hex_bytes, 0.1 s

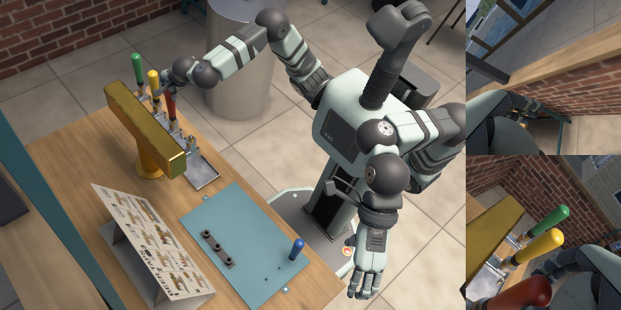R -135 857 832, 0 100 0, -49 0 87, 28, tips 11 18 104, 21 59 106, 5 57 105, -9 35 48. L 271 695 245, -1 100 0, 8 1 100, 81, tips 13 10 103, 18 -89 104, 3 -89 105, -11 -90 102. Base. Camera 1237, 5 81 58, 100 -7 0

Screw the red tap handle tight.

7FC8077FF8017FE6B49D58047DA801801825804800825805800800800800800800800800800000800800800800800800800800800800800800800800800
